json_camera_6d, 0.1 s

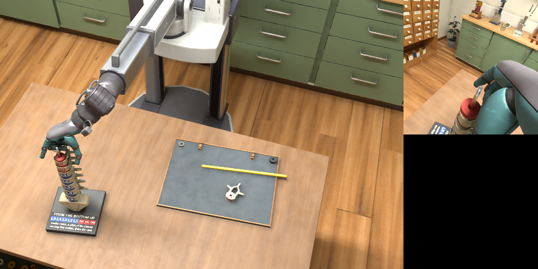R -420 71 1544, -12 86 50, -99 -13 0, 57, tips 15 -3 122, 15 102 119, 7 36 86, -8 30 76, -18 31 67. Base. Camera 1615, 3 -60 -80
{"arm": {"position": [-0.420, 0.071, 1.544], "rotation": [-0.064, 0.497, -0.865, -0.991, -0.134, -0.003], "gripper": 0.057, "thumb": [0.015, -0.003, 0.122], "index": [0.015, 0.102, 0.119], "middle": [0.007, 0.036, 0.086], "ring": [-0.008, 0.030, 0.076], "little": [-0.018, 0.031, 0.067]}, "base": [0.000, 0.000, 0.000]}

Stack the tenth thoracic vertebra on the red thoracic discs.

{"arm": {"position": [-0.420, 0.070, 1.544], "rotation": [-0.064, 0.496, -0.866, -0.991, -0.134, -0.003], "gripper": 0.065, "thumb": [0.017, -0.010, 0.122], "index": [0.015, 0.103, 0.119], "middle": [0.007, 0.036, 0.086], "ring": [-0.009, 0.031, 0.078], "little": [-0.018, 0.031, 0.069]}, "base": [0.000, 0.000, 0.000]}
